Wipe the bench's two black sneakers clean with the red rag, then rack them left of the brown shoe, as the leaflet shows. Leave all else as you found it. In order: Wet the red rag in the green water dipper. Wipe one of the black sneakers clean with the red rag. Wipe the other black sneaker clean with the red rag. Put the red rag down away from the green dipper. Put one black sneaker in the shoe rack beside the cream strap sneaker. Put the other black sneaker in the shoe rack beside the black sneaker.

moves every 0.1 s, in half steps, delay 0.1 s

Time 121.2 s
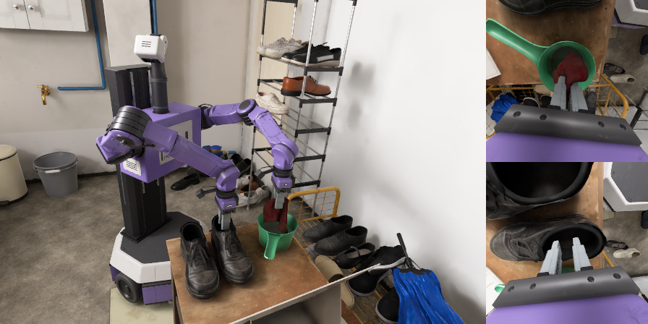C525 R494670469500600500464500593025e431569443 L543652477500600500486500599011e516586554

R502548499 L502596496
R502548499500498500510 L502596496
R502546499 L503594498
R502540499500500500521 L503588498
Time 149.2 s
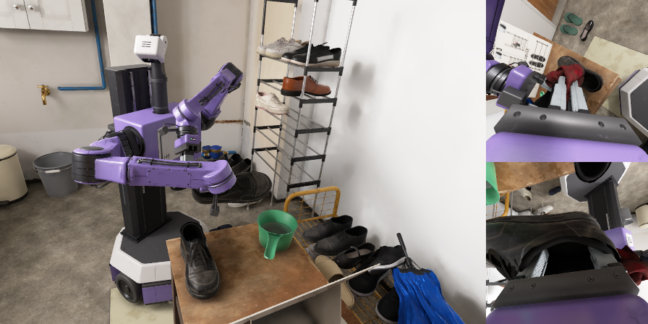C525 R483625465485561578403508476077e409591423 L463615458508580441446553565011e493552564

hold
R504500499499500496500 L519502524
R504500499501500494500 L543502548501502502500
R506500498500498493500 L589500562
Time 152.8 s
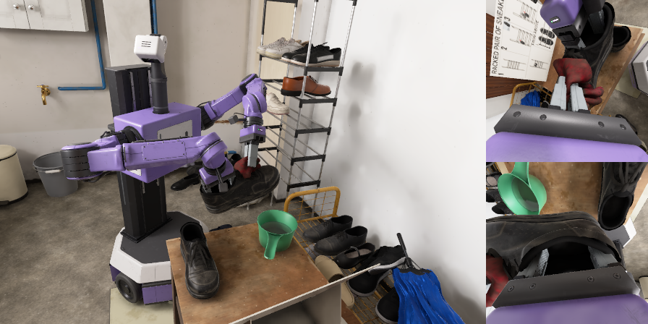C525 R492629463515590540416533458077e404588423 L517608472498583444452548574011e518565584

R505500497495498489500 L602494546
R507502495496498491500 L539498514503502501500
R508500497496498491500 L471502479
R508500497496498491500 L411506452
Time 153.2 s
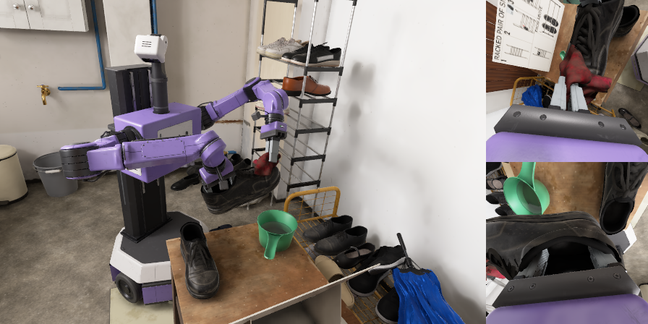C525 R493629462519591536417535456077e403588423 L532606479496583445453547574011e522569591

R505498497495498489500 L384512442502502499500e468464461
R508500497493498490500 L377510442
R508500497493498490500 L390502447501504502500
R508498497496498491500 L462502477
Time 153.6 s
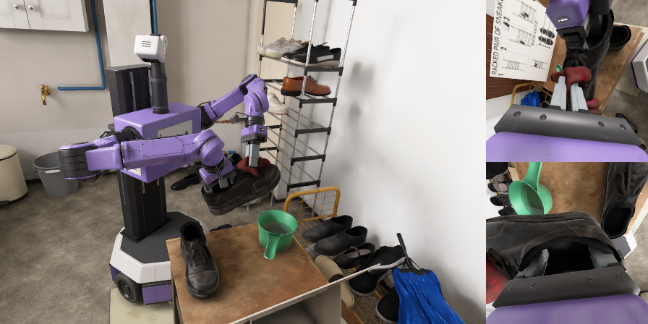C525 R494629462522592532419536453077e402588423 L512607469497584445453547575011e517565583

R506496498497498492500 L546504514
R510496500497500492500 L611500547
R510498500495500493500 L629492564
R506500498495500493500 L620488565
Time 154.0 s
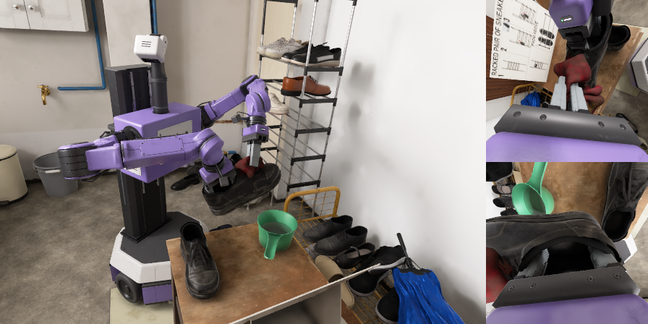C525 R495629461525592529421537452077e402588423 L519606472496584445454547575011e518566583

R503500498495498493500 L599492555
R506500498 L541500518
R507500500497498495500 L477506477e486482487
R506500498 L418514442503502501500e475472464
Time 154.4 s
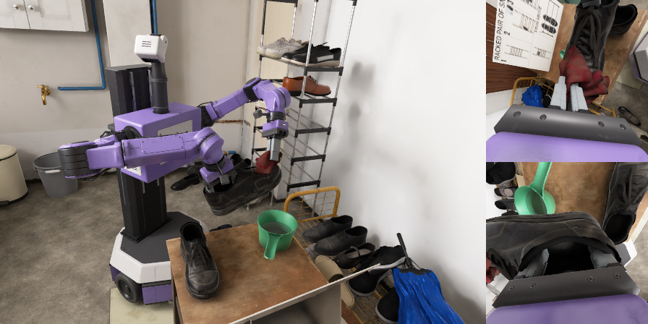C525 R496629461526593526421537450077e402587423 L533605479495584445454547575011e522569590

R503500498497500495500 L392520432
R504500499497500495500 L384512427
R506500501497498495500 L396500434
R506500501497498495500 L466500472500502500500
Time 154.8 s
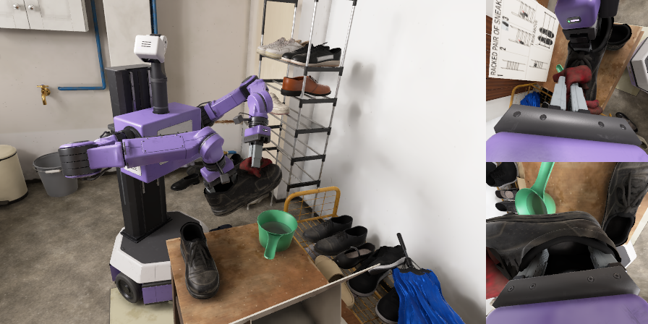C525 R496630461527593524422536449077e403587423 L515607468495584446454546576011e518566581

R506498498497498495500 L549508517
R510498500497500495500 L611506559
R511498502497500495500 L628498576
R507500500497500495500 L615492578
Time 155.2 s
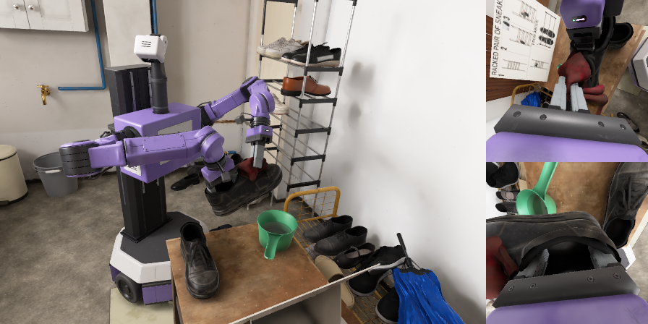C525 R497630461528594521423535447077e403587424 L522607471495584446454546576011e518567581

R503500498497498495500 L597496569e510502564
L565502548e502496545
Le497492527
L509502503
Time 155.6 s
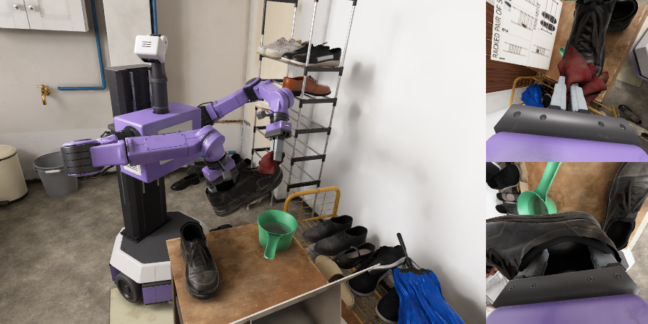C525 R498630461529594519423534446077e404586424 L537606482495584446454546576011e522569591

R501500497502500496500
hold
hold
hold
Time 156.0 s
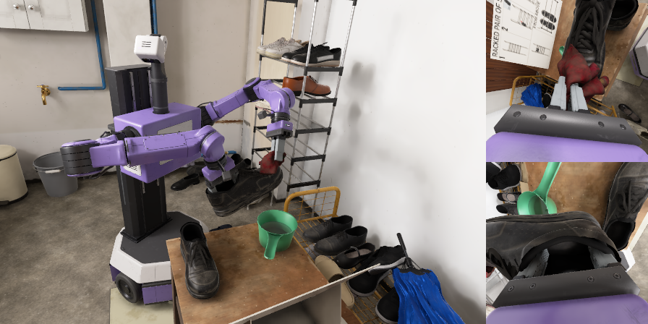C525 R497630461530594519423535446077e404586424 L537606482495584446454546576011e522569591

hold
hold
hold
R504500499497502495500 L475502474
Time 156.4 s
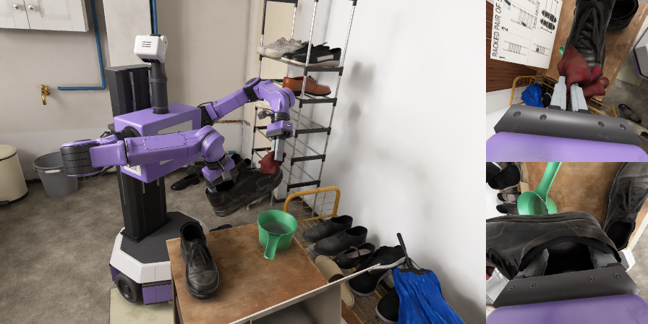C525 R497630461530594519423535446077e403586424 L537606482495584446454546576011e522569591

R508500497494504492500 L445502448
R508500497492504491500 L413510427
R505500497494502492500 L399516421502502499500
R504500499495500493500 L393514416
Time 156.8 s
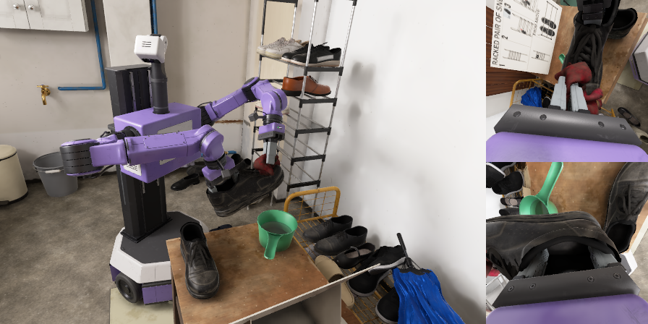C525 R498630461532594514423535446077e403586424 L527606474495585447454545576011e520568586

R507500500497498495500 L405506420
R507498500497498495500 L472504466
R507496500497498495500 L548506523
R508496502495498496500 L603502572e527504574
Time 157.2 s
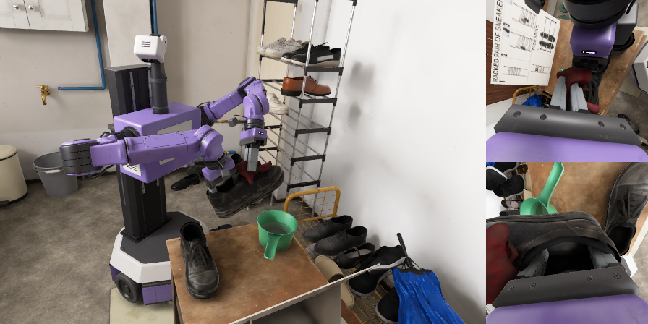C525 R498631460534593512424535445077e404586424 L515607463496585447455546577011e516566574

R508498504495498496500 L618494589501500502500e525502585
R506500501497498495500e489502498 L605494588e517500581
R501500497e485506496 L588498578
R491496497516502501500 L560504558
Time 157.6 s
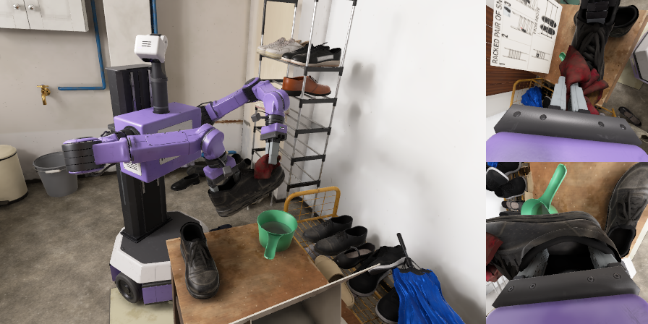C525 R499630461535593509425533443077e405585424 L533606478495584447455546577011e521569586

R480492499533504509500 L531504537500500500500
R476492500537504511500 L493510529
R480492499529502507500 L473516531500500500500
R491494501516502501500 L481524535
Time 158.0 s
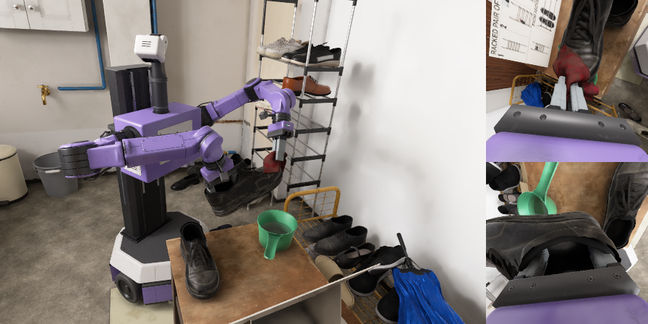C525 R496630461529593522422537450076e402587423 L538607485495584446455546576011e523570594

L504524531
L537514501
R505498497 L558502467
R510500498493500490500 L564496441
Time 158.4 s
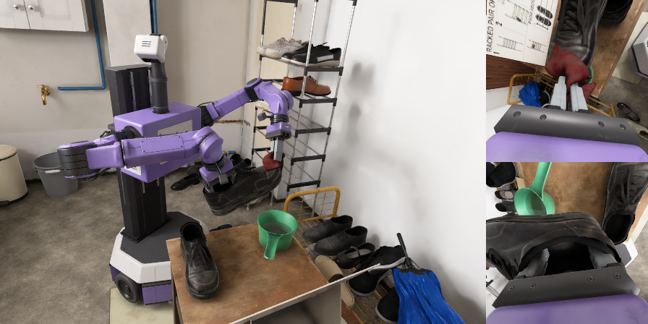C525 R495629461527593525420536451076e402587423 L539610489495584446454546576011e523571600

R518504497484498487500 L553498439502500499500
R517504500482496488500 L512498479
R513502501489496491500 L477494523
R517504500480496489500 L476494536502502499500
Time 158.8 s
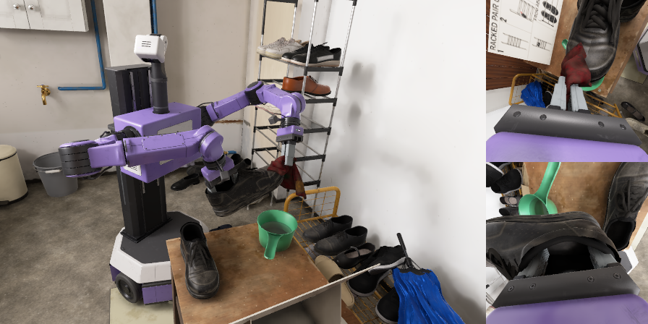C525 R498630461531593517422536448076e403586424 L546609482495585447454545577011e524573588

R526504499467496484500 L501498519
R539508497454496479500 L526510502506504501500
R545508498447494476500e524476513 L534520503507504500500
R548504499440496473500e531474517 L533524516
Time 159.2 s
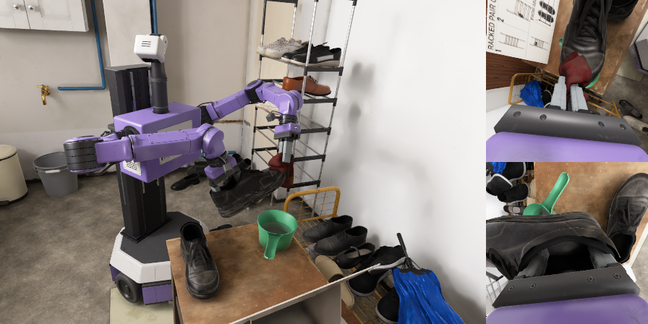C525 R502631460539592499426530439076e406584425 L545609486494585448455544578011e524572592

R547500501436496471500e538472520 L533526526505502497500
R549498500435496470500 L534530532504502499500
R550496502437494468500 L534534535506504498500
R546494502440494469500 L530534533
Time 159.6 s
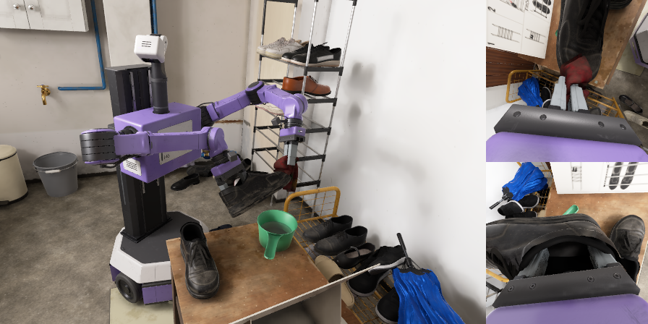C525 R510631460553578466431516429075e414580428 L551613490495587451457543580011e525574593

R539492504446496472500 L526528521504504499500
R528492505462498477500e532486522 L509506467504502499500
R517494500477498482500e515494511 L489486410
R508496497488498486500 L457482374
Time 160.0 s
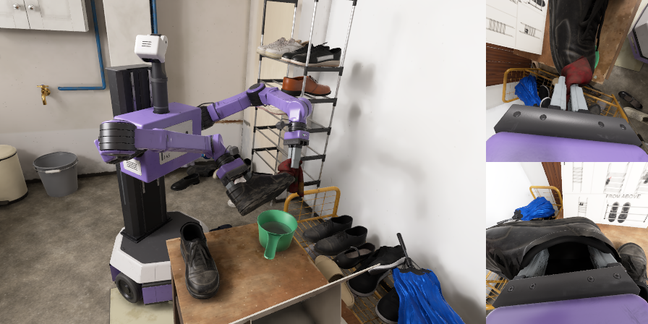C525 R517630461563556446434503425076e424576434 L555617491494588453458541581011e526576594

R505498497492498488500 L431490373
R507494503492500488500 L411504382
R508494502492500488500 L401512389e464484427
R507494500492500488500 L394514386e456486423
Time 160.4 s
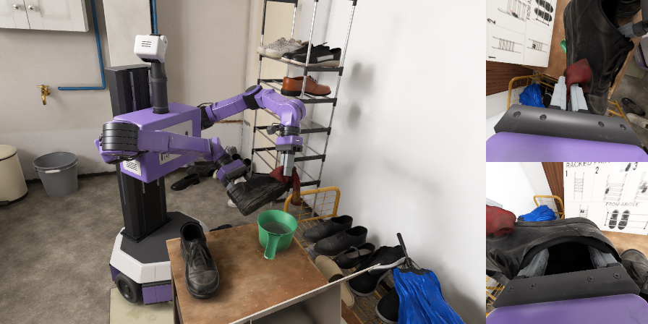C525 R517629461567549443434503425076e426576435 L543615470495588454459540582011e522575575

R506496498494500487500 L392514383e449490416
R507496500492500488500 L388512378e439500406
R507496500492500488500 L386514377e429508401
R507496500492500488500 L396528399e438510421
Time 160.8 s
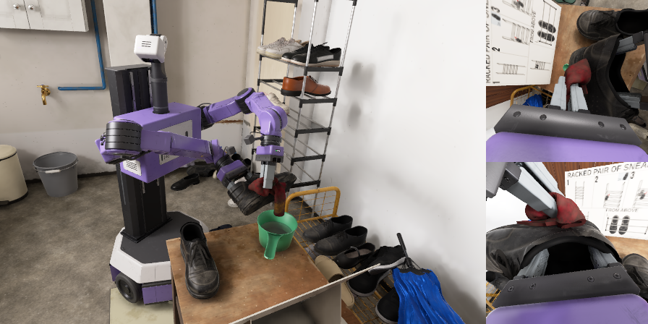C525 R518628461569542441434503425076e427576436 L524617450495589454459540582011e513575559

R504494499492500488500 L419536432500502500500
R504494499493500490500 L474514477
R506496501493500490500 L529484517
R504496499496500491500 L578468563
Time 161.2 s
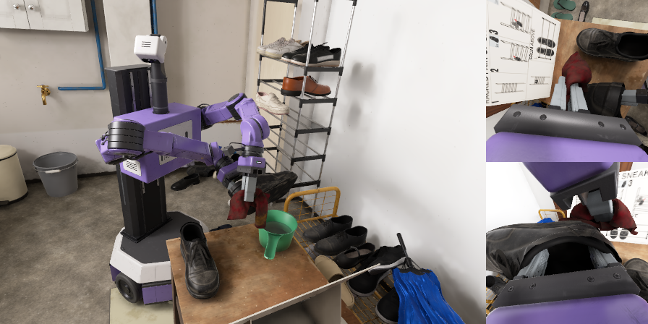C525 R519627461571535439434503425077e429576437 L513621440495589454459540582011e505579547

R502498499496500491500 L604476598
R502496499496500491500 L615488617
R502496496496502491500 L613492621503500501500
R501494494496502491500 L611494618e545478610
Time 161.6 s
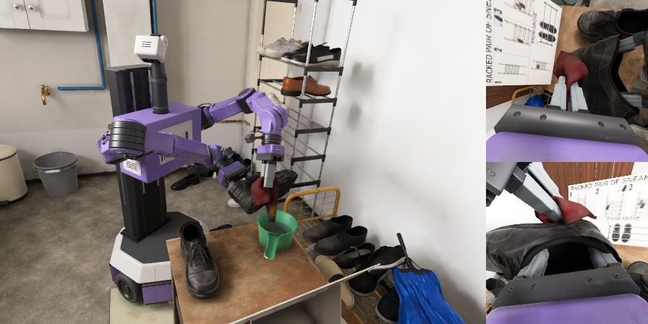C525 R519627461573530439435504424076e429576438 L530616456494588452459542581011e514576560

R502492492496504488500 L611496618e535482603
L606502618e528488600
L599512619e525496602
L587530625e521502612
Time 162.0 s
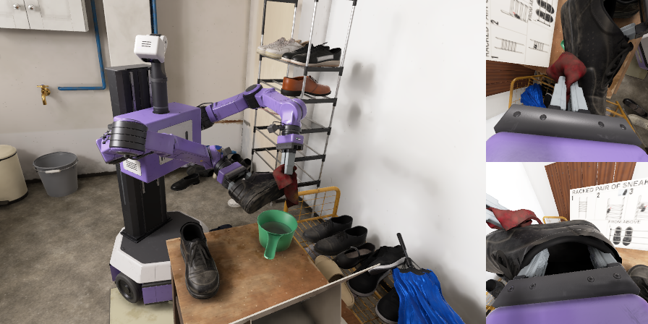C525 R519627461574526438436503424076e430576438 L548614476494588452459542581011e522574577

L573546627
L548542593
L524526549
hold
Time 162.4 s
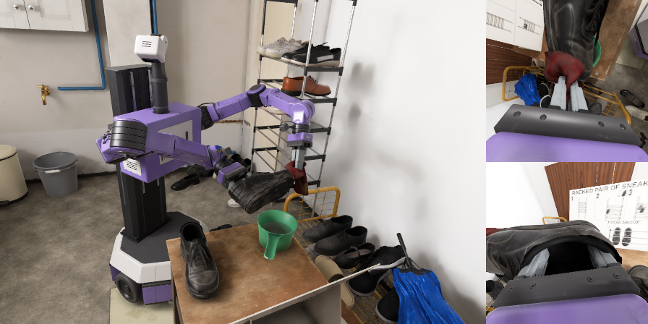C525 R519626461574526438435502424076e430576438 L560620496494588452459541581011e526577594

hold
hold
hold
L500504500
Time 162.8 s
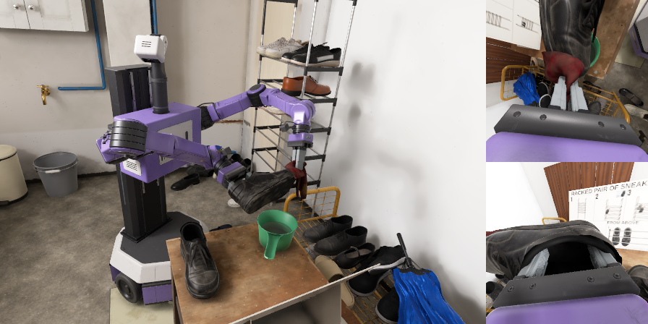C525 R519626461574526437435503424076e430576438 L560620496495588453459541582011e526577595

hold
hold
R502506499509498506500 L477482450
R501510502514496513500e476498487 L453464401
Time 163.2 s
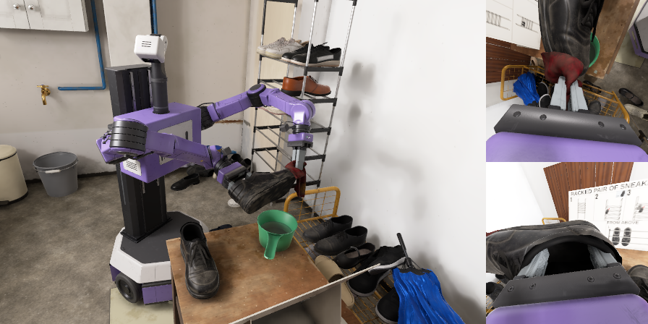C525 R519626461574526437434503425076e430576438 L560620496495588454459540582011e526577595

Re476498487 L427462366
R500504500507496500500 L413478368
R503498501500498493500 L406498378
R504496502498498490500 L399508383
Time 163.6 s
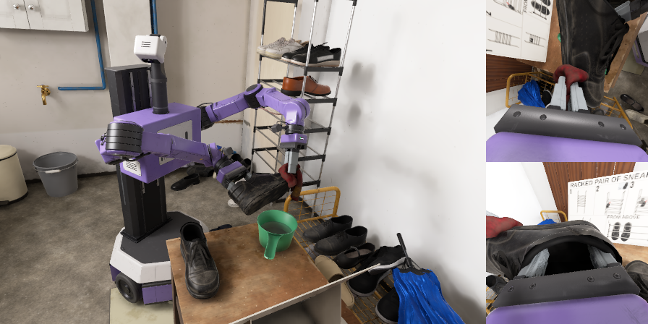C525 R519627460573534440436503424076e428576436 L548615476495589455459539582011e523575579

R503496501496500488500 L392512380
R504494499498500487500 L388514378
R506492501498500487500 L385514373e438498404
R506492501498500490500 L383518374e426504400
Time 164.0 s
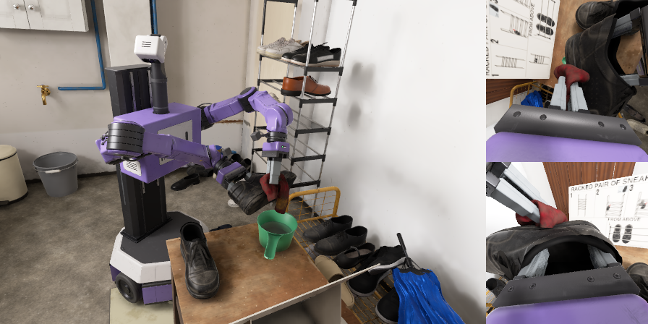C525 R519627460574529439435505424076e428577437 L530616456495589455459540582011e516575564

L393532394
R502498499498498494500 L415542427
L470520474
L527486515
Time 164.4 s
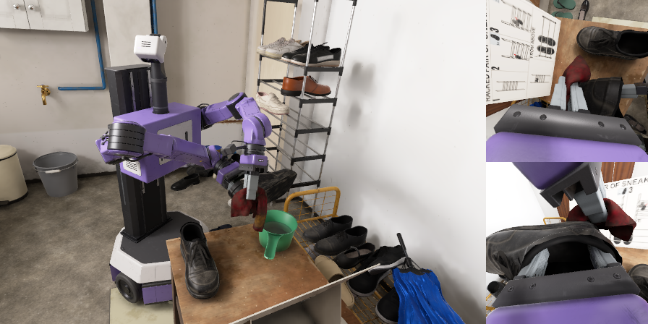C525 R519626460575526439436506424076e429577437 L512621440495589454459540582011e505578547

R503500501499500498500 L579468562
L604476598
L615486617
L613492621
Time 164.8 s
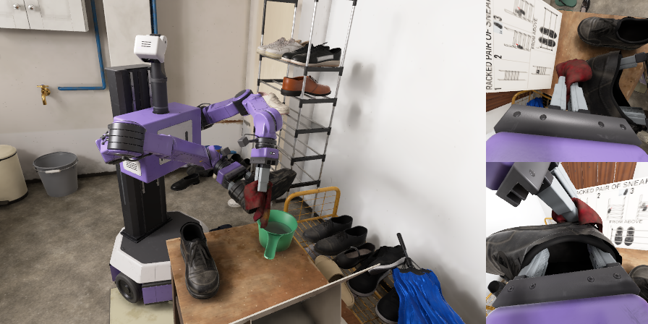C525 R519626461575526439436506423074e429577437 L525617451494588453459541581011e511576555

L610492616
L607492613e533482604
L603496614e525486599
L596504614e522492602
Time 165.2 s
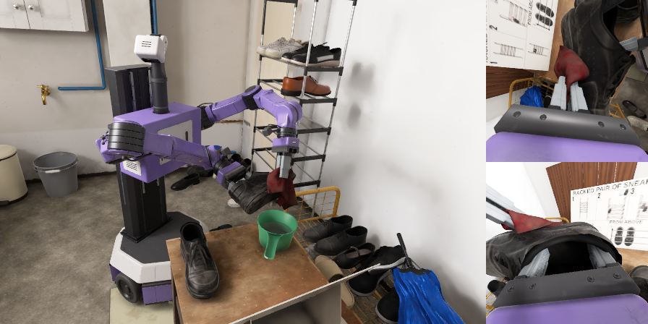C525 R519626461575526439436505423074e429577437 L544615472494588453459541582011e521575573

L584526622e521502614
L567538617
L514516551
L460482467
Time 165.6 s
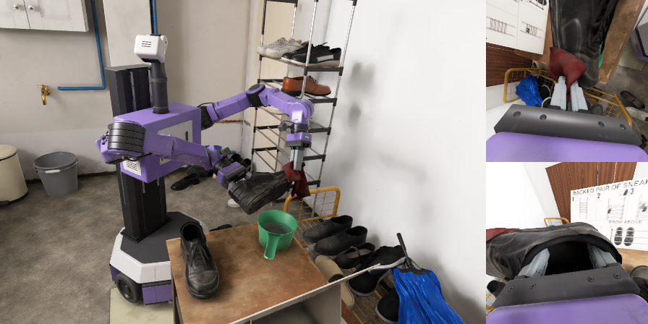C525 R519626461575526439436505423075e429577437 L558619492494588453459541581011e526576590

L420462399
L406470375
R502502499 L403492375
R504500502503500498500 L400508377
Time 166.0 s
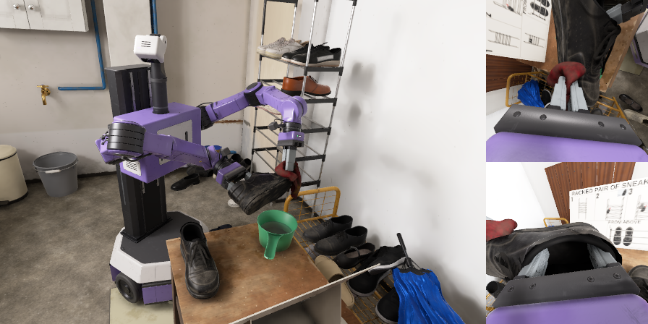C525 R519626460575526439436505424075e429577437 L546614478495589454459540582011e523573583

L396514375
R502500499 L391514371e448492407
L387514369
L383518370
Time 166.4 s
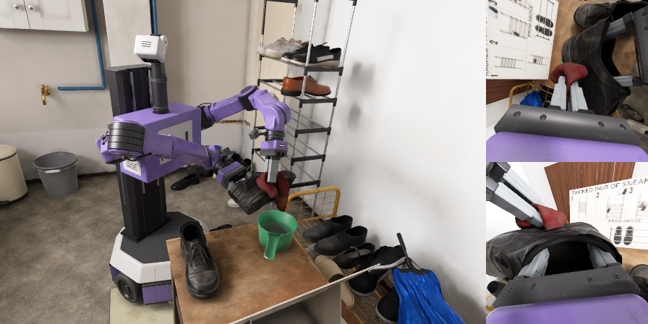C525 R519626460575526439435506424075e429577437 L528615457494589454459540582011e517574565

L392532393
L414540428
R502500499502500499500 L464520483
L515486529
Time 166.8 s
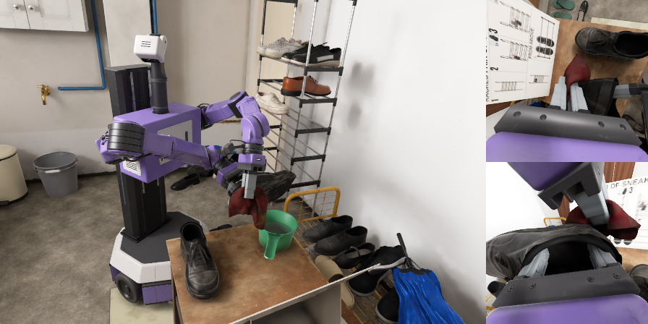C525 R519626460575526439436506424075e429577437 L511621441495589454459540582011e506577549

R502500499 L566464571
L597466598
L613478617e555466618
R501502497503500498500 L606484621e547470621
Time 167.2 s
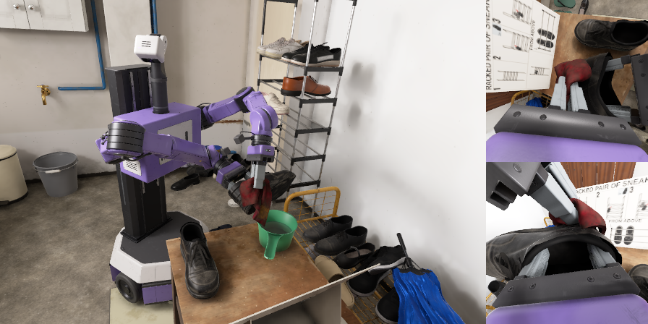C525 R519626460575527439436506424074e429577437 L522616454495588453459541581011e513574558

L600486620e538478617
L598488620e531486615
L595500619e526494611
L588514617
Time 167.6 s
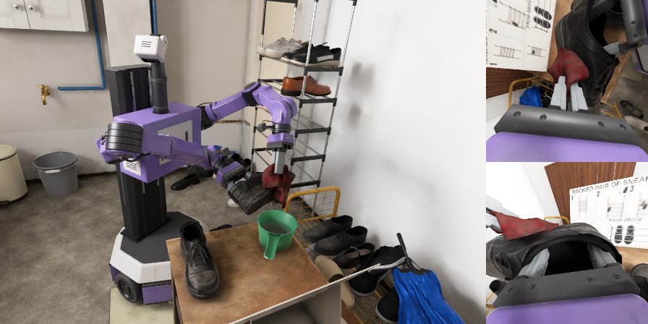C525 R519626460575527440436507423075e428577436 L539613475494588453459541582011e521572578

R502500499502502499500 L579534613
L563544598
L514524541
L461490476
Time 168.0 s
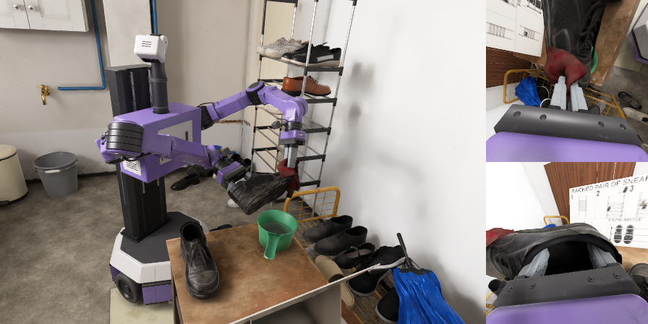C525 R519626460575528440436506424075e428577436 L552618494494588453459541581011e525575594

L423468417
R499500496 L410468387
L409486376
R503502501503500498500 L408498371e464480403
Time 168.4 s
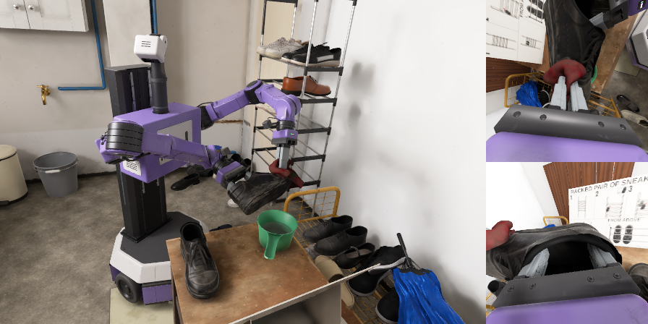C525 R518626460574528439435506424075e428576436 L541613482495589454459540582011e523572588

L406506368e458486400
L403510368e450492396
L395522373e447502398
L390536384e445506409
